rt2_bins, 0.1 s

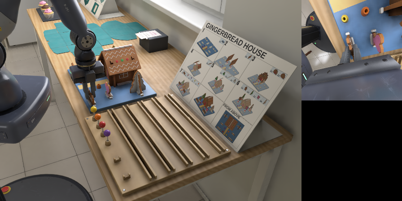R 291 185 31, -1 1 -100, 86 52 0, 13. Base. Camera 578 -691 620, -6 82 -57, 100 8 1

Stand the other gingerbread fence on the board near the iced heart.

0 128 128 128 128 128 128 223 128 128 128
